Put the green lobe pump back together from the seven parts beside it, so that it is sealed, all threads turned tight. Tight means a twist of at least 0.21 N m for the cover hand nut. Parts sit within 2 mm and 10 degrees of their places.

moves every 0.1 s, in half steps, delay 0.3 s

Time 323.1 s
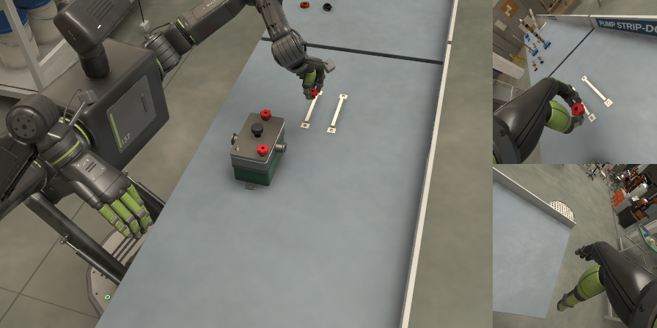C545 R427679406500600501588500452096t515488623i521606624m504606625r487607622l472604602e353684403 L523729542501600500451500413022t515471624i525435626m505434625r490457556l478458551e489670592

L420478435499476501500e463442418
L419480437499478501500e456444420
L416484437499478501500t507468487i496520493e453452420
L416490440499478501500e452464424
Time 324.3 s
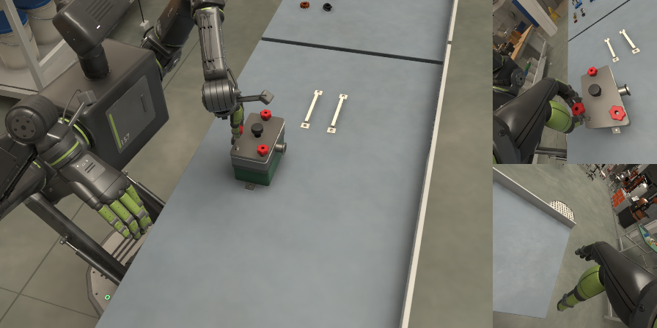C545 R426679406500600501588500452096t515488623i521606624m504606625r487607622l472604602e353684403 L473726505500600501499501400022t517472624i524435626m505435625r490457556l478458551e457643544

L501498504499500501500
hold
L503508497
L508518494
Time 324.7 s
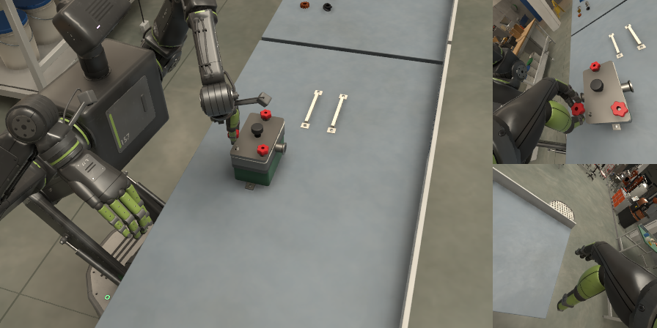C545 R427679406500600501588500452096t515488623i521606624m504606625r487607622l472604602e353684403 L472727504500600500500500400022t516472624i524435626m505435625r490457556l478458551e456643543

L508522497
L504522499
L501518501500500500500e497506486
L500512503
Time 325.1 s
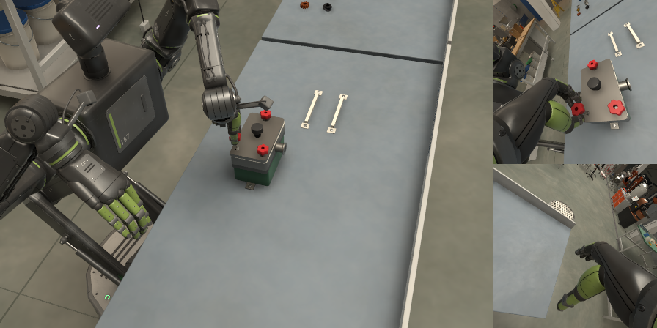C545 R426679406500600501588500452096t515488623i521606624m504606625r487607622l472604602e353684403 L473730503500600500501500400022t516472624i524435626m505435625r490457556l478458551e458644541

L500510503
L500512503
hold
hold
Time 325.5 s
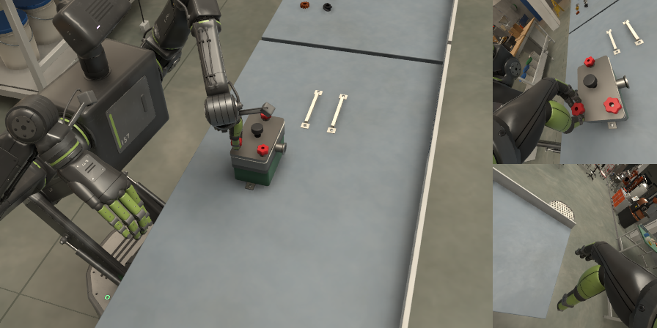C545 R426679406500600501588500452096t515488623i521606624m504606625r487607622l472604602e353684403 L474734503500600500501500400022t516472624i524435626m505435625r490457556l478458551e458645539

L499502504500512500500t503468487i496521492
L499502504501524501500e513504507
L499504504501540501500e535512518
L499504504501558501500e544514527
